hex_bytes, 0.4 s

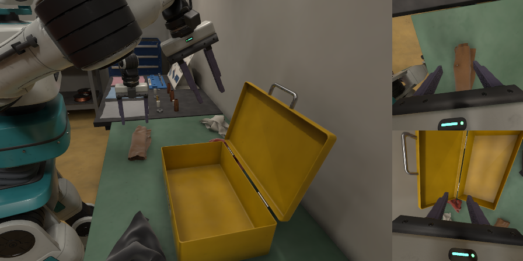R 43 193 593, 41 91 10, -88 42 -22, 54. L -261 437 919, 0 100 0, 97 0 24, 90. Base. Camera 511, 1 46 89, 100 -3 0

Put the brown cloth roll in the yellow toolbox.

516B728CB6407FB8117E68008008008008008004BD800800800
